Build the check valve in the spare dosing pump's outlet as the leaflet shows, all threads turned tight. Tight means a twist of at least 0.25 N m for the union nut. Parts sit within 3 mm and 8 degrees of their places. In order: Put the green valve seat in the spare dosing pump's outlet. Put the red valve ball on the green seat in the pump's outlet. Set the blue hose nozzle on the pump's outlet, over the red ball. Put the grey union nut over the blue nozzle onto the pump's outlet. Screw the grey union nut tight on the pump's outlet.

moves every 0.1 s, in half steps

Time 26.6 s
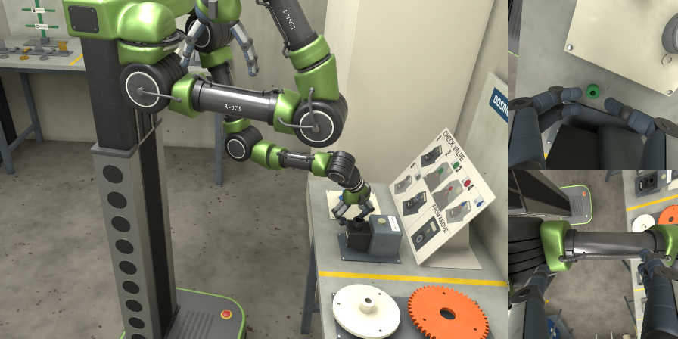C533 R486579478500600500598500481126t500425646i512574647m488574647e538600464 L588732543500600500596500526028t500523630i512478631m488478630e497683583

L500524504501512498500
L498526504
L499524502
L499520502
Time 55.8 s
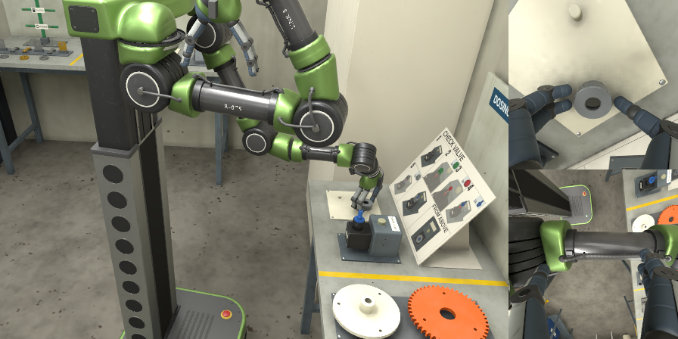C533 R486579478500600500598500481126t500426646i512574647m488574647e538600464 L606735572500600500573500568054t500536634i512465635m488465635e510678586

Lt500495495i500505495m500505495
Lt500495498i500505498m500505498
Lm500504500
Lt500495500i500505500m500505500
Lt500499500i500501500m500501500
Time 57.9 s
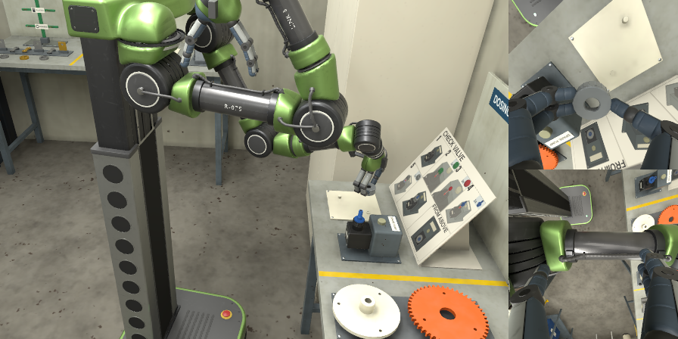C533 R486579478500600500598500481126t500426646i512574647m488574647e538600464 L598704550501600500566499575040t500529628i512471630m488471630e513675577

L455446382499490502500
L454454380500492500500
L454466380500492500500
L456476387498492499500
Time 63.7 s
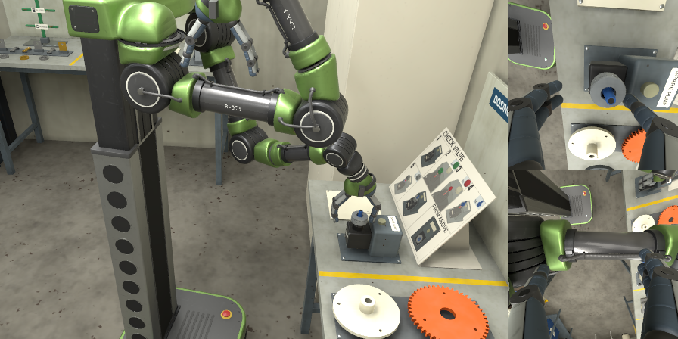C533 R486579478500600500598500482126t500425646i512574647m488574647e538600464 L580707517500600500600500494088t500554646i512448647m488448646e501679572

L426500476500476500500
L427500498500476500500t500494500
L440500531500474500500t500490501
L459500559502472501500t500489501
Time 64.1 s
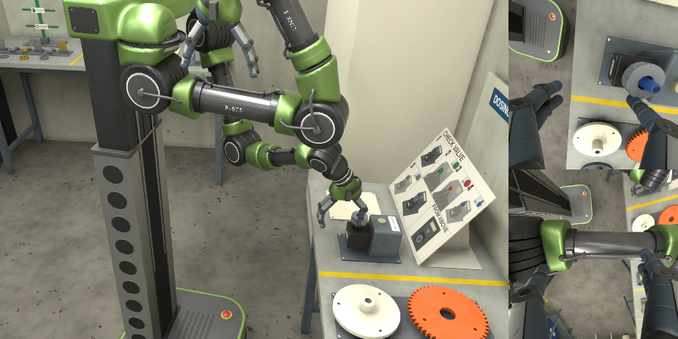C533 R486579477500600501598500482126t500426646i512574647m488574647e538600464 L569706512500600499600500504089t500555645i512448647m488448646e495680572

L494502573502470501500t500494500
L527502565499470502500t500501500
L556502536499472502500t500504500
L571502506500472500500t500508500
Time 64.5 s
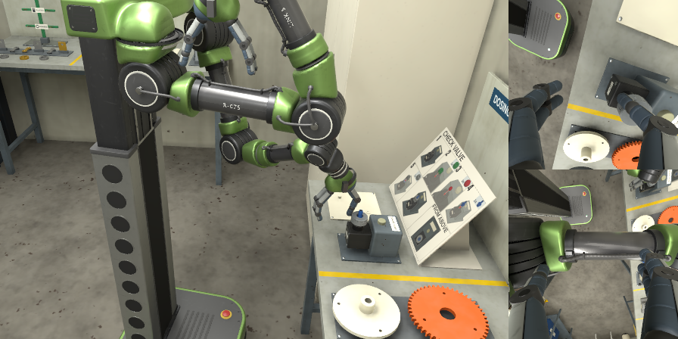C533 R485579479501600500598499482126t500425645i512574647m488574647e538600465 L570707523500600499598500520078t500543646i512448647m488448646e495681575

L570502471500474500500t500511500
L562502439500476500500t500514500
L532500422500478500500t500509499
L499498418500480500500
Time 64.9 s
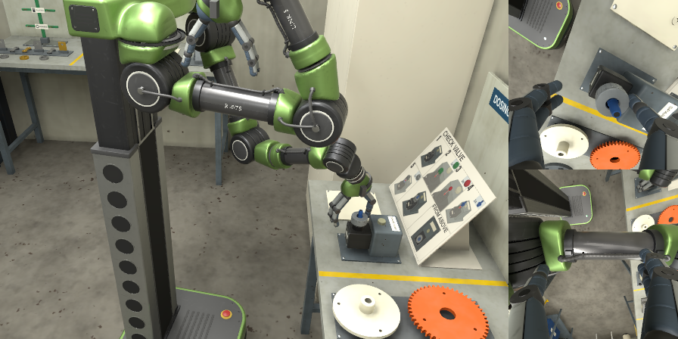C533 R486579478500600500598500481126t500425645i512574647m488574647e538600464 L580707517500600500594500535094t500559645i512448647m488448646e503676568

L467496432500478500500t500498500
L445496454498478499500t500495501
L436498487500476500500t500492501
L437500517500474500500t500488502
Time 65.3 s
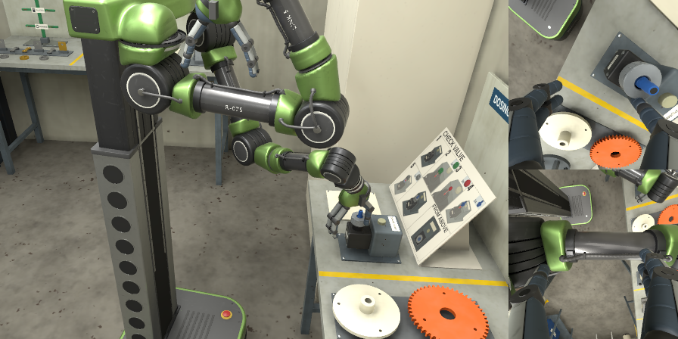C533 R486579477500600501598500481126t500426646i512574647m488574647e538600464 L575707506500600499590500544097t500562644i512448647m488448646e503674562

L453500552502470501500t500488502
L479502571502468501500t500495501
L518500566500470500500t500501500
L550504551500472500500t500505499
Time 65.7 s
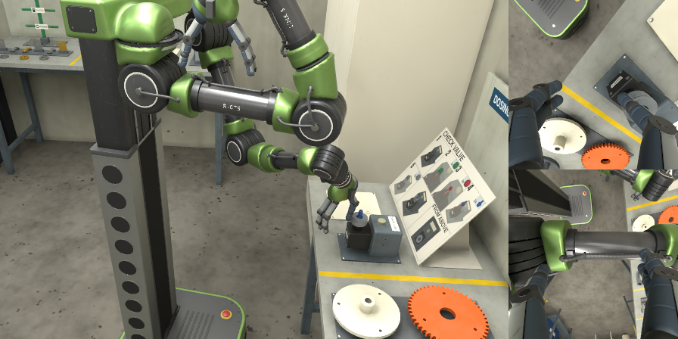C533 R484579479501600500598499482126t500425646i512574647m488574647e538600465 L569707514501600499583500556079t500544646i512448647m488448646e499677566

L571504521500474500500t500509499
L580502496500476500500t500514499
L566500482t500516499
L540498482t500507499
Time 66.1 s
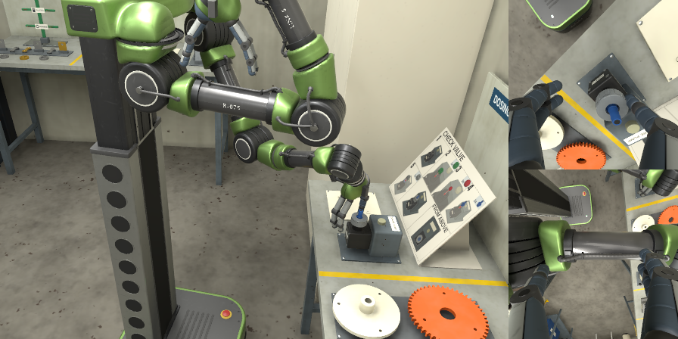C533 R486579479500600500598500481126t500425646i512574647m488574647e538601464 L580708517500600500574500568091t500556645i512448647m488448646e507672563

Lt500502500
Lt500499501
Lt500496501
Lt500495501
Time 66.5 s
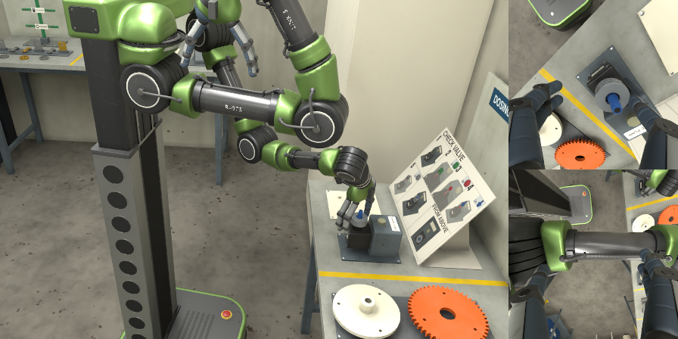C533 R485579478501600500598500481126t500425646i512574647m488574647e538600464 L582708515500600500574500568093t500558645i512448647m488448646e508672562

L500500500t500494501
L507502479t500494500
L507502456500498500500t500494500
L495500439t500493500
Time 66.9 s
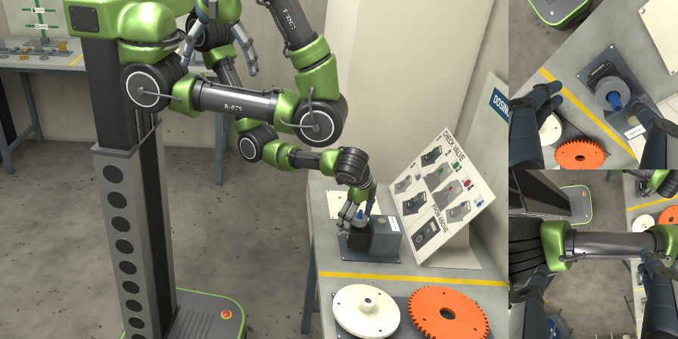C533 R486579478500600500598500481126t500425646i512574647m488574647e538600464 L583708513500600500573500568092t500557645i512448647m488448646e509670561

L474500437t500492501
L448498453t500490501
L427500477t500487502
L423500514t500487502
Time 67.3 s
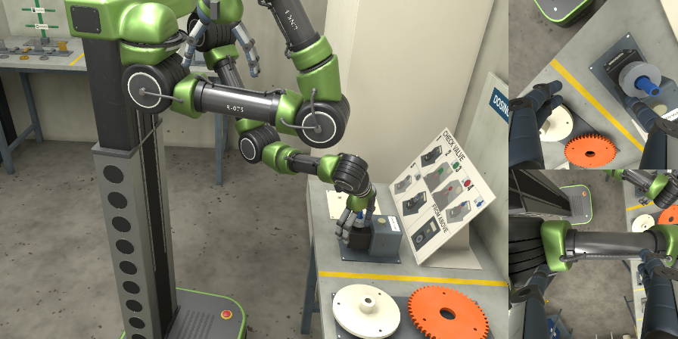C533 R486579477500600501598500481126t500426646i512574647m488574647e538600464 L579708503501600499575500566088t500553645i512448647m488448646e508669556

L431500547t500492501
L464500567t500498500
L496500572t500502500
L531502560t500506499
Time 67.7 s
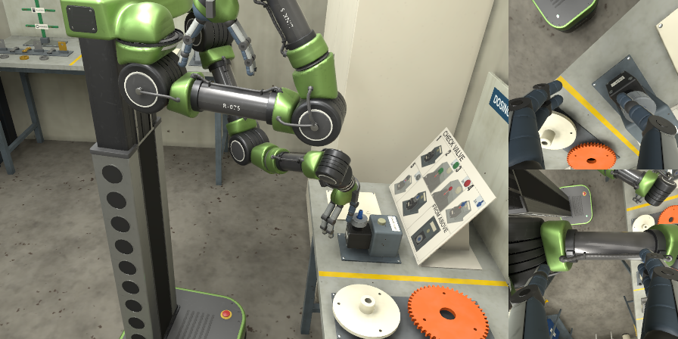C533 R485579479501600500598499481126t500425646i512574647m488574647e538600465 L570708512501600499573500568077t500543646i512448647m488448646e502674563

L557500545t500510499
L585500535t500514499
L603498527t500518499
L587498514t500513499
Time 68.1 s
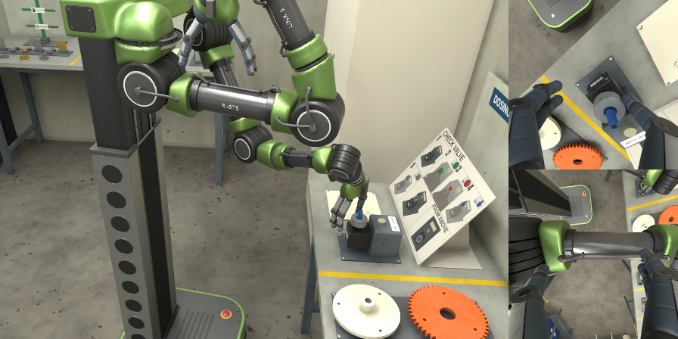C533 R485579479501600500598499481126t500425646i512574647m488574647e538601464 L581708519500600500572500569088t500553645i512448647m488448646e507673564

L547500511t500504500
Lt500498501
Lt500496501
Lt500496500
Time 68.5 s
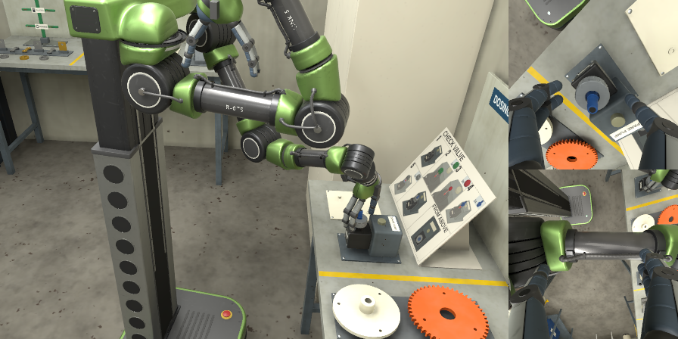C533 R486579478500600500598500481126t500426646i512574647m488574647e538600464 L587708520500600500573500568090t500555646i512448647m488448646e510671564

Lt500498500
L501500503t500497500i500504500m500505500
L501500503500498500500t500495500i500505500
L499500502500496500500t500495500i500505500m500506500
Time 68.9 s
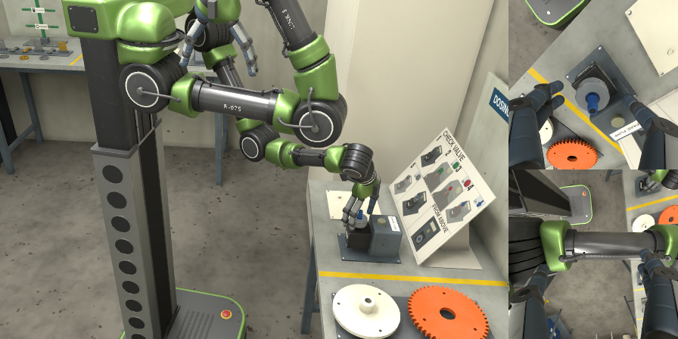C533 R486579478500600500598500481126t500425646i512574647m488574647e538600464 L587708520500600500573500568083t500551645i512451647m488451646e510671564

Lt500495500i500505500m500506499
L497498501500494500500t500495499i500505499m500505498
L497498503500494500500t500495497i500505497m500506494
L499502502500494500500t500495495i500505495m500505493
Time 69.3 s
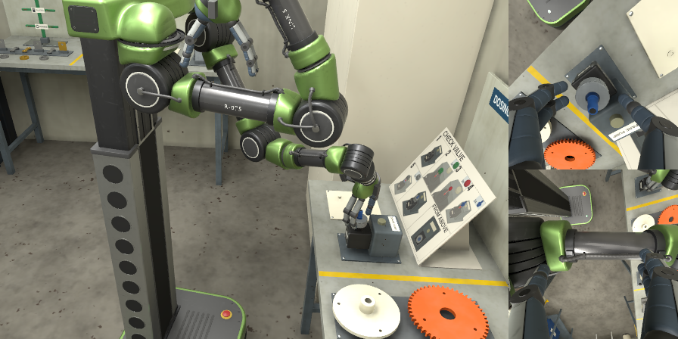C533 R485579478500600500598500481126t500425646i512574647m488574647e538600464 L587708520500600500571500570070t500545644i512457646m488458644e510671563

L499506502t500494493i500505493m500505493
L499508502t500495493i500504493m500504493
L497510503t500495493i500504493m500505493
L497512503t500495493i500504493m500505493
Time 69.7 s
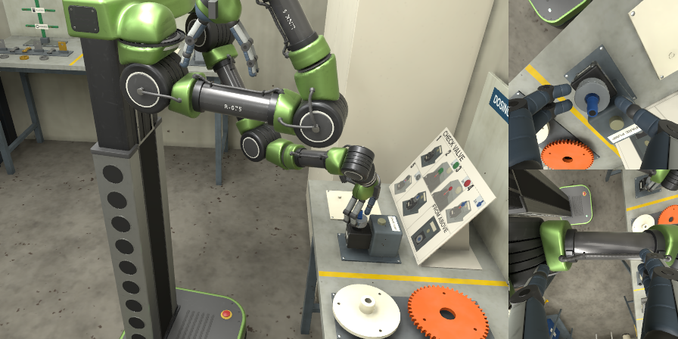C533 R486579478500600500598500481126t500425646i512574647m488574647e538600464 L587710520500600500570500572056t500538636i512463637m488465635e510671563

L497512503t500495493i500505493m500505496
L499510502t500495496i500505496m500505499
L499508502t500495498i500505498m500505500
L499506502t500496500i500505500m500505500
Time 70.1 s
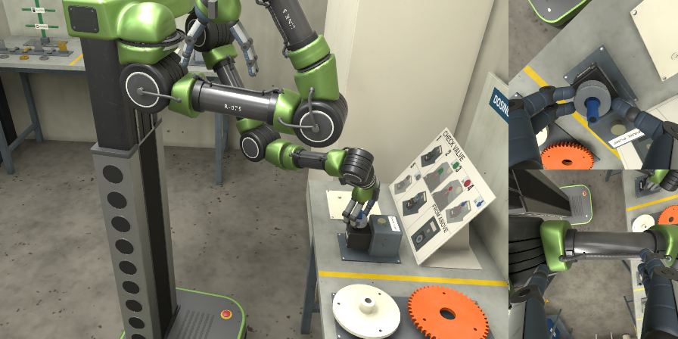C533 R485579478500600500598500481126t500425646i512574647m488574647e538600464 L587711520500600500570500572044t500532630i512469631m488471631e510671564

Lt500494500i500505500m500500499
Lt500497498i500502499m500502499
Lt500492496i500505498m500506498
Lt500487493i500509496m500511496
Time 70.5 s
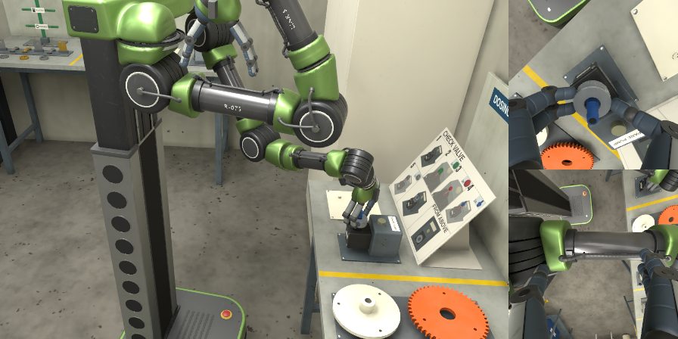C533 R485579478500600500598500481126t500425646i512574647m488574647e538600464 L587712520500600500570500572040t500529629i512471630m488472630e510671564

Lt500487493i500510496m500511496
Lt500487494i500511496m500512496
Lm500512497
hold
L497500503500502500500
L497500503500522500500
L498500504500544500500
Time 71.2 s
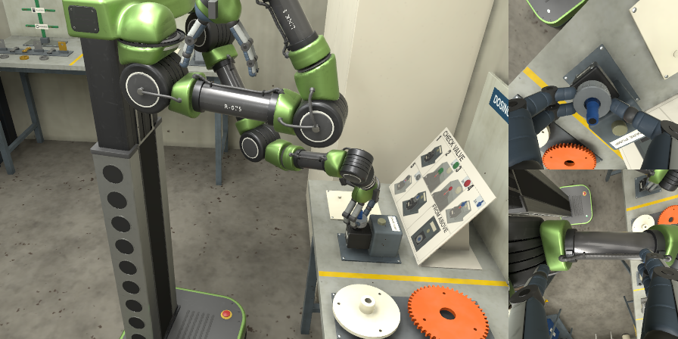C533 R486579478500600500598500482126t500425646i512574647m488574647e538600464 L587712520500600500574500568039t500528628i512471630m488472630e510671564

L498500504500560500500
L498500504501568498500
L499500502501572498500
L499500502501574498500
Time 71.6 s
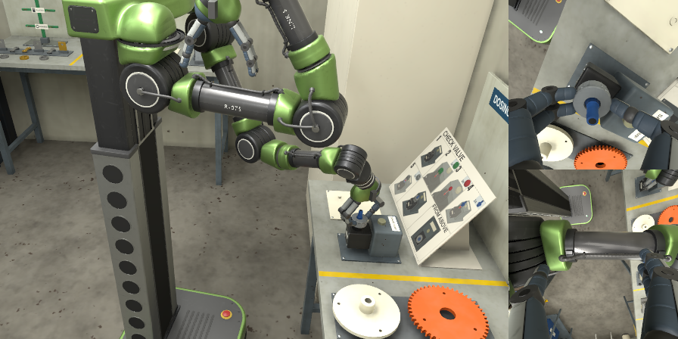C533 R485579478500600500598500482126t500425646i512574647m488574647e538600464 L587712520500600500593500537039t500528628i512471630m488472630e507675568

L499500502498574499500
L498500504498570499500
L498500504499552497500
hold
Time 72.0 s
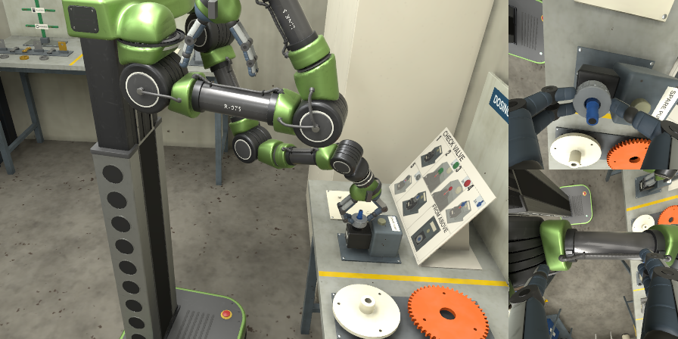C533 R485579478500600500598500482126t500425646i512574647m488574647e538600464 L587712520500600499600500503039t500528628i512471630m488472630e504677572

hold
L498500504500504500500
hold
hold
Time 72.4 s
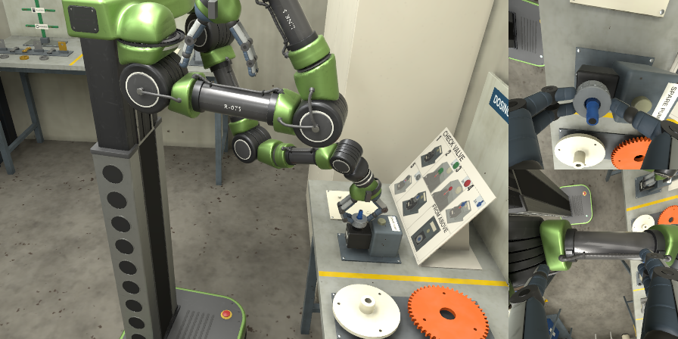C533 R485579478500600500598500482126t500425646i512574647m488574647e538600464 L587712520500600499600500500039t500528628i512471630m488472630e504678572

L498500504500522500500
L498500504500544500500
L498500504500560500500
L498500504499564497500
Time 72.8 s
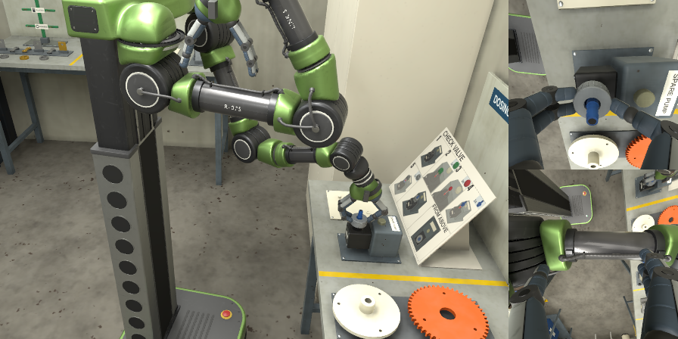C533 R485579478500600500598500482126t500425646i512574647m488574647e538600464 L587712520499600500598501479039t500528628i512472630m488472630e503678574

L499500502499550497500
Lt500488495m500512495
hold
hold
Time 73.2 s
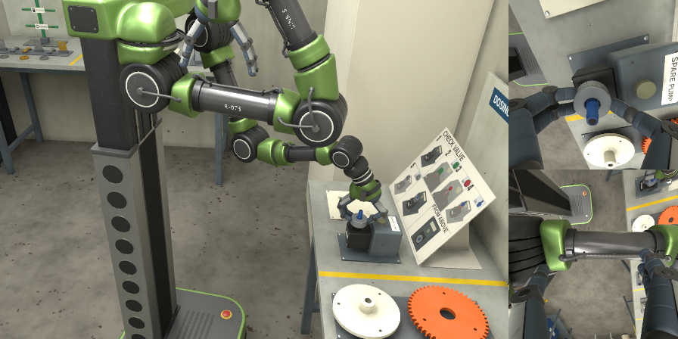C533 R485579478500600500598500482126t500425646i512574647m488574647e538600464 L587712520500600499593500464039t500528628i512472630m488472631e503679575

hold
hold
Lt500491497i500508497m500509496
L498498504t500497499i500503499m500503499
L498494504t500501500i500499500m500499500
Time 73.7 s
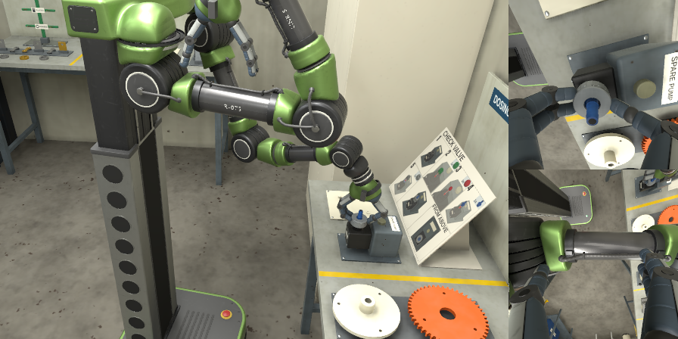C533 R485579478500600500598500481126t500425646i512574647m488574647e538600464 L587712520500600499593500464039t500528628i512471630m488472631e503679575

L498488504t500502500i500498500m500498500
L499470502500500500500t500503501i500497501m500497500
L497448501500494500500t500504503i500496503m500496502
L495416502500488500500t500505505i500496504m500495505
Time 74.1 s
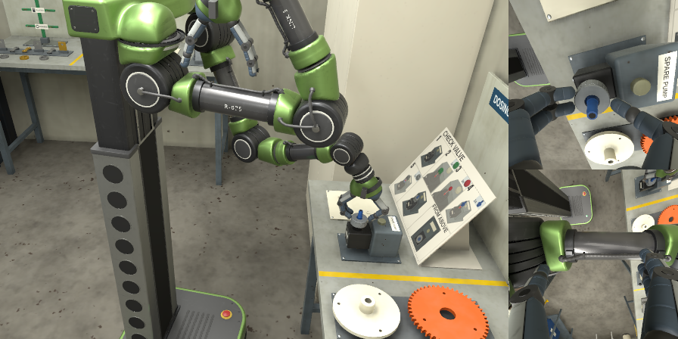C533 R486579478500600500598500481126t500425646i512574647m488574647e538600464 L587709520500600500593500464046t500532630i512468631m488468631e503678575

L489394506500480500500i500497503m500496504
L470388520500476500500
L449396535500474500500
L440418540499478502500
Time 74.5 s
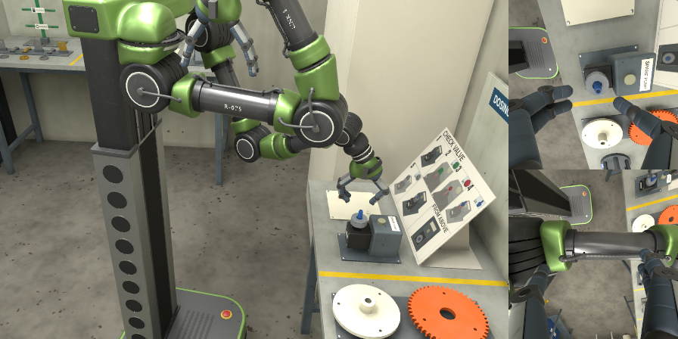C533 R486579478500600500598500481126t500425646i512574647m488574647e538600464 L584692522500600499597499475054t500536633i512465634m488464635e505677573

L444440537499482502500
L461466525
hold
L491494505502498501500
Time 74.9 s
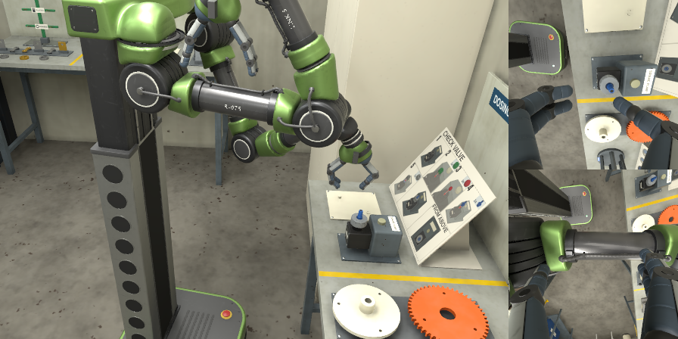C533 R485579478500600500598500481126t500425646i512574647m488574647e538600464 L577685527500600499598500482054t500536634i512465634m488464635e503678574

hold
hold
hold
L498498504
hold
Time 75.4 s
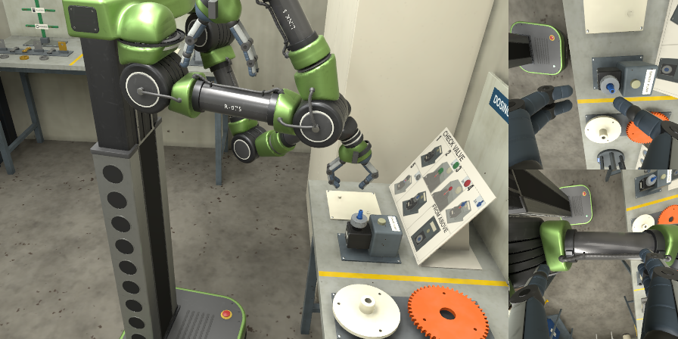C533 R486579478500600500598500481126t500425646i512574647m488574647e538600464 L576685527500600500598500482054t500536634i512465634m488464635e503678574

hold
hold
hold
hold
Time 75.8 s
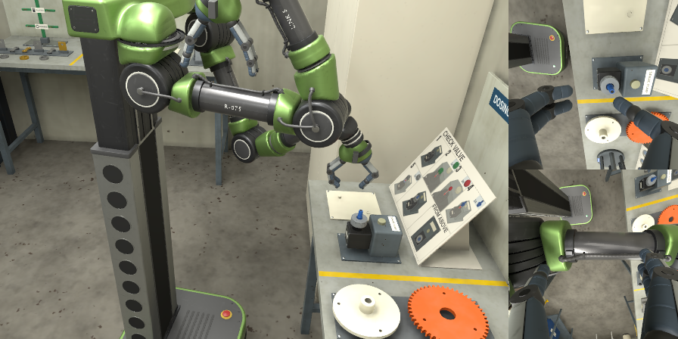C533 R486579478500600500598500481126t500425646i512574647m488574647e538600464 L577685527500600500598500482054t500536634i512465634m488464635e503678574

hold
hold
hold
hold
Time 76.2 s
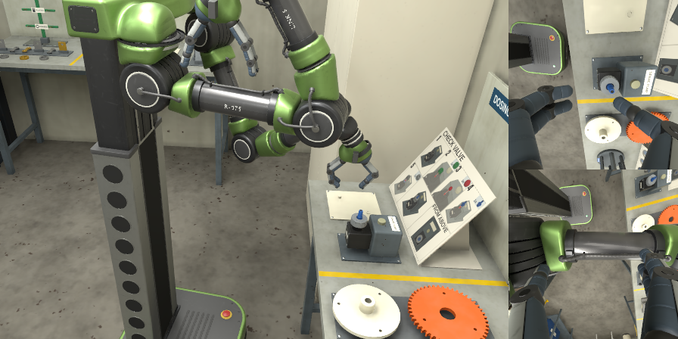C533 R485579478500600500598500481126t500425646i512574647m488574647e538600464 L577685527500600500598500482054t500536634i512465634m488464635e503678574

done
